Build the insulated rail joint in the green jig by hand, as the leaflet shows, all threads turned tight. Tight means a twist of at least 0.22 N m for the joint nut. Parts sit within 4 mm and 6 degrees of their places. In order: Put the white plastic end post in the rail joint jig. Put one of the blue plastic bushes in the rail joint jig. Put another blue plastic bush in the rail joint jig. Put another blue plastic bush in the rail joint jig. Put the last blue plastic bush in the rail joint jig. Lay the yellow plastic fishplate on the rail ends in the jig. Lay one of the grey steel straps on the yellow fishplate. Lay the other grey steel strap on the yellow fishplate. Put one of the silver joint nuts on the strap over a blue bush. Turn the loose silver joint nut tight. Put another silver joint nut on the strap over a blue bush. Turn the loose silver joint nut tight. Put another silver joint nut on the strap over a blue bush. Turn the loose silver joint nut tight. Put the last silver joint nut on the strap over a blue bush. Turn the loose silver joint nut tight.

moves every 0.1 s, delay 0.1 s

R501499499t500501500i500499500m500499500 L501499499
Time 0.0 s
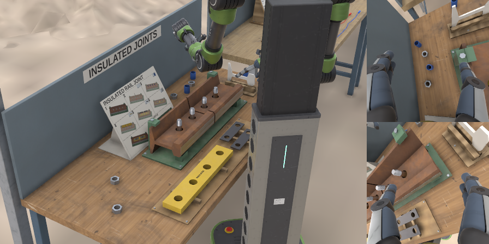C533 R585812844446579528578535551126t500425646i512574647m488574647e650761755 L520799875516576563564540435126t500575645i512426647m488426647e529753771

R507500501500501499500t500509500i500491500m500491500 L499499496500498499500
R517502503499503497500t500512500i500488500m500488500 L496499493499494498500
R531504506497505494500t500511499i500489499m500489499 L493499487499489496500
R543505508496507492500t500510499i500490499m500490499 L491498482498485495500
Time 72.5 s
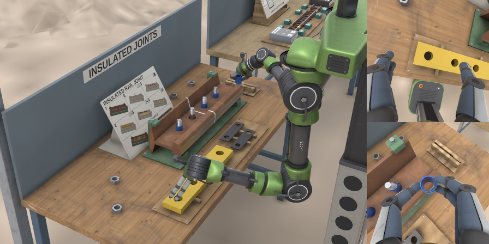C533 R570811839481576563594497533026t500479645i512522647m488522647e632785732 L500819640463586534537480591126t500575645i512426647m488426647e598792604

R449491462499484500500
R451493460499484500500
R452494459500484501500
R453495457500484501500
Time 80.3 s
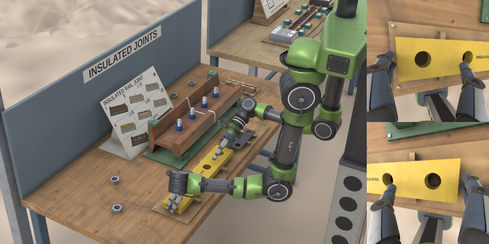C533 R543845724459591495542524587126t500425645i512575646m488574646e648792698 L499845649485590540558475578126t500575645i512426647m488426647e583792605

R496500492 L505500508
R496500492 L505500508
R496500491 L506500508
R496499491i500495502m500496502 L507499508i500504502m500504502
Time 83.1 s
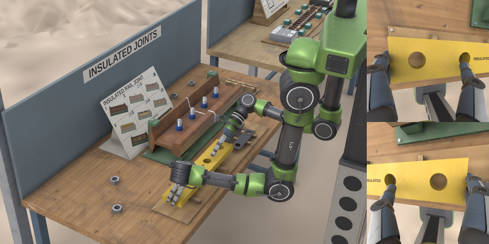C533 R542836721460591496544523587126t500425645i512578645m488578645e648792698 L500836652484591538556476579126t500575645i512423645m488422645e585792605

R495457496i500462508m500461508 L505459512m500541508
R494454501m500460508 L504456518i500539508
R491455512i500461508 L501457528m500541508
R489461522m500459508 L499463538i500540508m500542508
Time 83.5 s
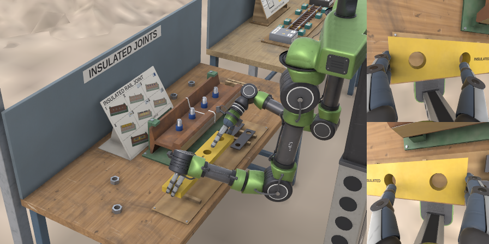C533 R541824722460591496544523587126t500425645i512577645m488577645e646792699 L500823653484591538556477579126t500575645i512423645m488423645e583792605

R486472532i500460508m500458508 L496473548i500540508m500542508
R484481538 L495482554i500541508m500543508
R483488541i500460508m500457508 L494488558
R483490542i500459507 L494491560i500541507m500543507
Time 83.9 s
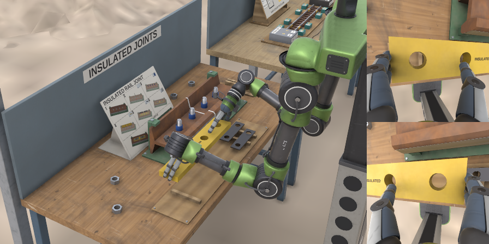C533 R538814735460592496544523587126t500425645i512576646m488576645e637791706 L496814666484591538556477579126t500575645i512424646m488424646e575791608

R483491542m500457508 L494492560i500541507m500543507
R483491542500498502500i500459507m500456508 L494492560
R483491542i500459507 L494491560i500541507m500544507
R483492541i500459507 L494491560
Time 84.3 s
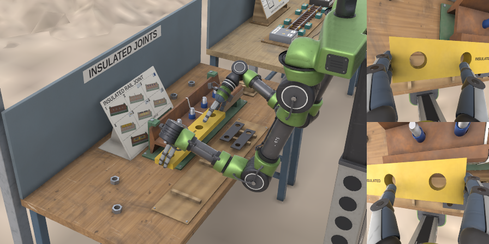C533 R533813754460591496544523587126t500425645i512575646m488575646e627788717 L491813684484591538556477580126t500575645i512425646m488425646e567788615

R483492540m500457507 L495491559503502501500i500541507
R483492537 L495491557i500541507m500544507
R484492532m500457507 L497491552
R486492525 L499491545i500541506
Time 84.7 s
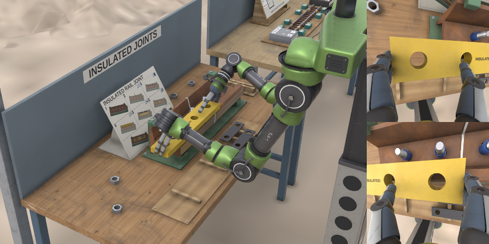C533 R529812772460591496544523587126t500425645i512574647m488574646e619783729 L486812702484591538556477579126t500575645i512426647m488426646e558784623

R488493516 L502492536
R490493507 L504493528
R492494498 L505493520i500540506
hold
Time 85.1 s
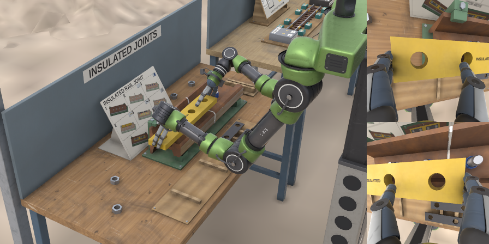C533 R526811783460591496544523587126t500425645i512574647m488574647e614777736 L483812712483591538556477580126t500575645i512427647m488426647e554781629

hold
hold
hold
Li500539506 B500497500
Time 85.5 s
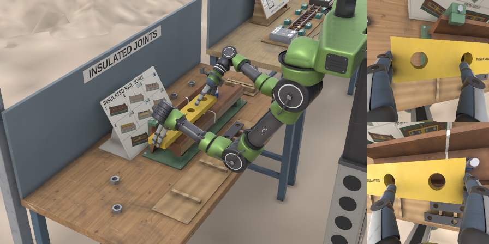C533 R525811784460591497544522587126t500425645i512574647m488574647e613777737 L483811714483591538556477579126t500575645i512427647m488426647e553780630

R495496488 L509494509 B501495500
Lm500542506 B501495500
hold
hold
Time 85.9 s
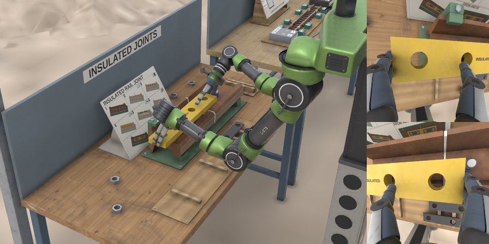C533 R526811786460591497544523587126t500425645i512574647m488574647e614777739 L484811715483591538556477579126t500575645i512427647m488426647e554780631

B500499500
Li500538506
B501498500
B501497500
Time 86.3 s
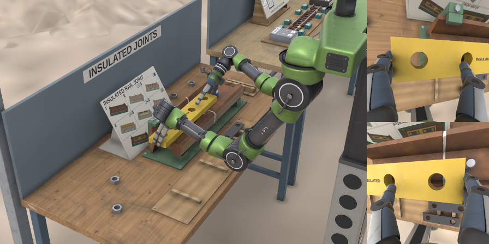C533 R526811786460591497544522587126t500425645i512574647m488574647e614777739 L484811715483591538556477579126t500575645i512427647m488426647e554780632

B501496500
B501495500
Lm500541506 B501494500
Rm500457506 B501494500
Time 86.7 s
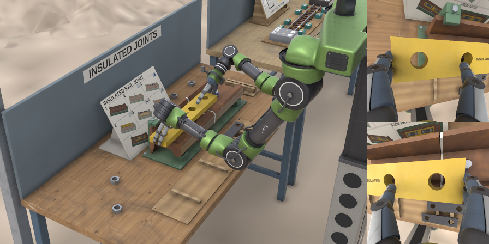C533 R527811788460591497544522587126t500425645i512574647m488574647e615777741 L484811717483591538556477579126t500575645i512427647m488426647e554780633

B501494500
Ri500461507 Li500537506 B501494500
B501493500
B502493500
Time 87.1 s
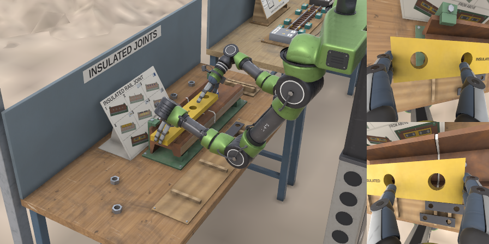C533 R528811791460591497544522587126t500425645i512574647m488574647e616777743 L485811720483591538556477579126t500575645i512427647m488426647e555780636

B502492500
B501492500
B501491500
B502491500
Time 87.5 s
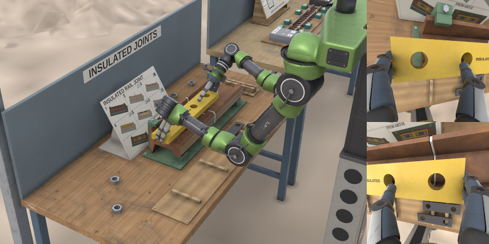C533 R529811794460592497544522587126t500425645i512574647m488574647e617777746 L486811723483591538556477579126t500575645i512427647m488426647e556780639

B502490500
Li500536507 B502490500
B502490500
Lm500540506 B502490500
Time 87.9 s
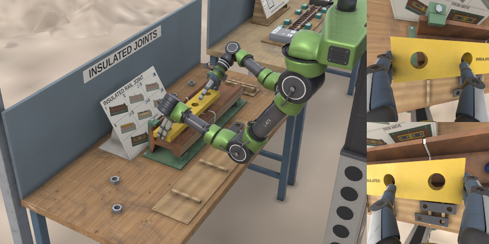C533 R531811798460591497544522587126t500425645i512574647m488574647e618777750 L488811727483591538556477579126t500575645i512426647m488426647e558780643

Ri500462506m500458506 B502490500
B502490500
B502489500
B502489500
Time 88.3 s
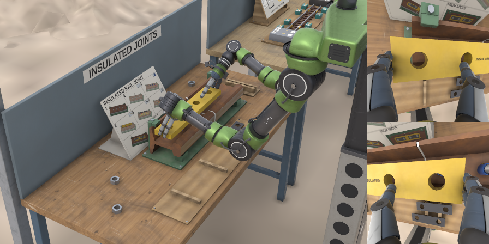C533 R532811802460591497544522587126t500425645i512574647m488574647e620777754 L489811732483591538556477579126t500575645i512426647m488426647e559780647

B502489500
Li500536506 B502489500
Ri500463506 B502489500
B502490500
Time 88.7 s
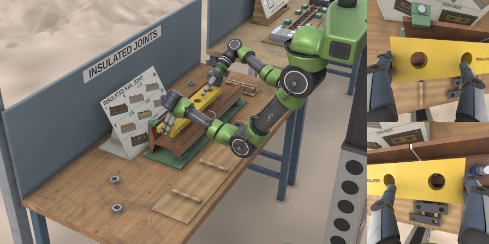C533 R534811807460591497544522587126t500425645i512574647m488574647e621777759 L491811736483591538556477579126t500575645i512426647m488426647e561780652

B502490500
B502489500
B502489500
B502490500
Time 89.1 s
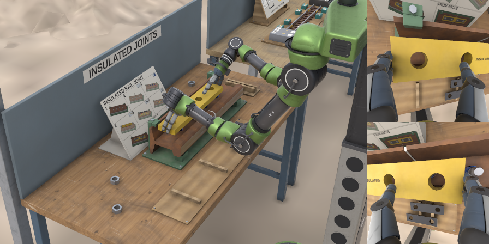C533 R535811811460592497544522587126t500425645i512574647m488574647e623777763 L493811741483591538556477579126t500575645i512426647m488426647e563780656

B502490500
Rm500459506 B502490500
Li500535506 B502491500
B502492500
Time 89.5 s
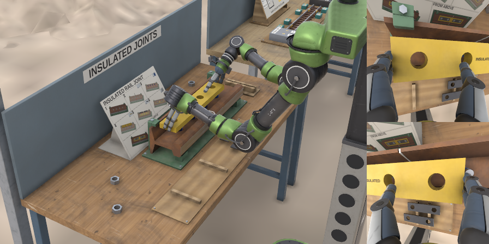C533 R537811815460591497544522587126t500425645i512574647m488574647e625777768 L494811745483591538556477579126t500575645i512426647m488426647e564780660

Ri500464506 B502492500
Lm500540506 B501491500
B501492500
B501493500
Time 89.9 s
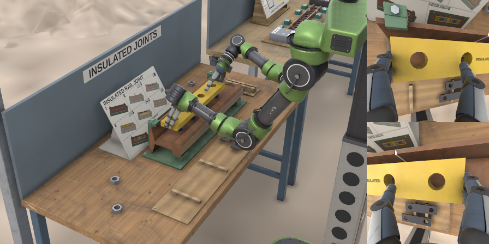C533 R538811819460592497544522587126t500425645i512574647m488574647e626777771 L495811748483591538556477579126t500575645i512426647m488426647e566780664

B502493500
B501493500
B501494500
B501495500
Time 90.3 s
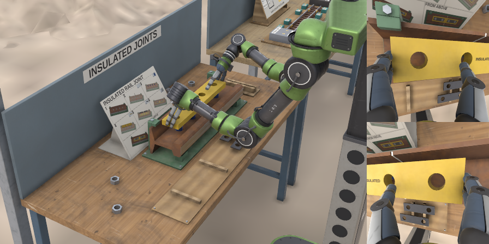C533 R539811822460591497544522587126t500425645i512574647m488574647e627777774 L497811751483591538556477579126t500575645i512426647m488426647e567780667

B501496500
B501496500
B501496500
Ri500465506 B501497500
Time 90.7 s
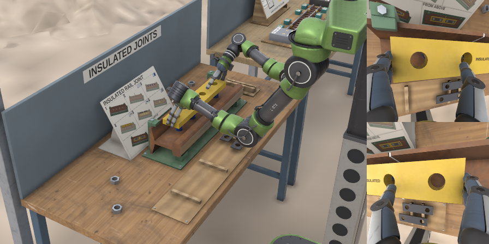C533 R540811824460591497544522587126t500425645i512574647m488574647e628777776 L497811753483591538556477579126t500575645i512426647m488426647e567780669

B500498500
hold
Li500534506 B500499500
B500499500
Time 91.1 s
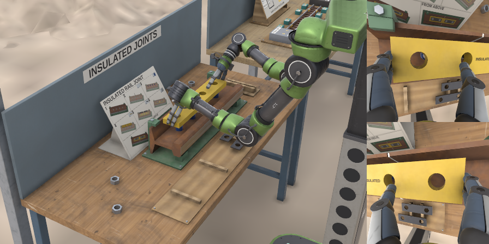C533 R540811824460591497544523587126t500425645i512574647m488574647e628777777 L498811754483591538556477579126t500575645i512426647m488426647e568780670

B501493501
B503483501
Lm500540506 B505477500
Rm500460506 B504482499
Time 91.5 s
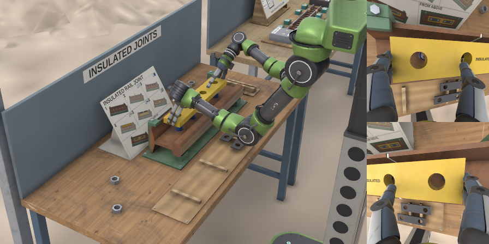C533 R541810827460592497544522587126t500425645i512574647m488574647e629777780 L499811756483591539556477579126t500575645i512426646m488426646e569780673

Li500535507
hold
Ri500465506
hold
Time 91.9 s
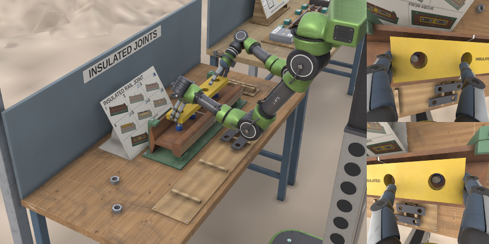C533 R543811833460591496544523587126t500425645i512574647m488574647e631777785 L501811763483591538557477579126t500575645i512426647m488426646e571780678

hold
hold
hold
Ri500466506
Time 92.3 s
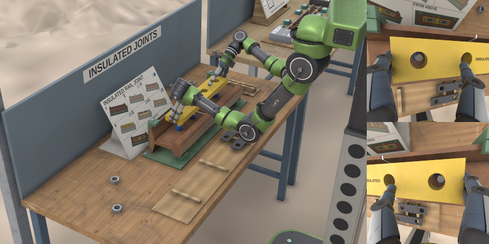C533 R543811831460592497544522587126t500425645i512574647m488574647e631777784 L500811761483591538556477579126t500575645i512426646m488426646e570780677

hold
hold
hold
hold
